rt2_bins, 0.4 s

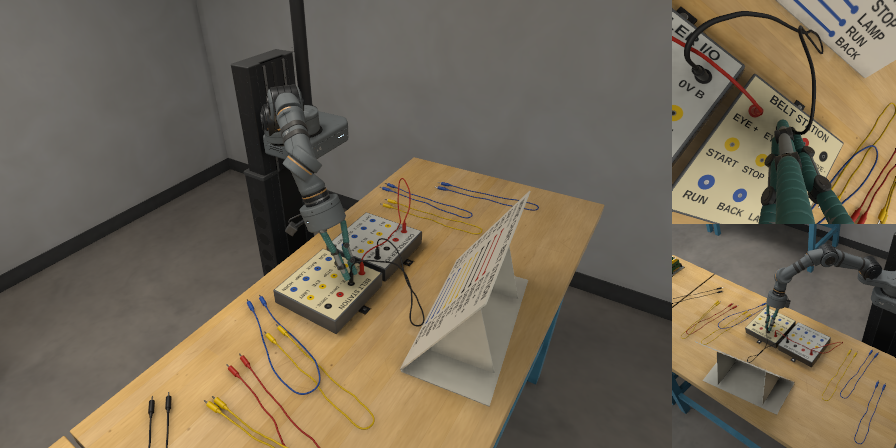R 602 -463 77, 43 -3 -90, 89 -12 43, 14. Base. Camera 1152 -1168 832, -52 64 -56, 80 60 -5

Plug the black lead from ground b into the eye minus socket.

0 127 128 120 129 127 128 254 128 128 128
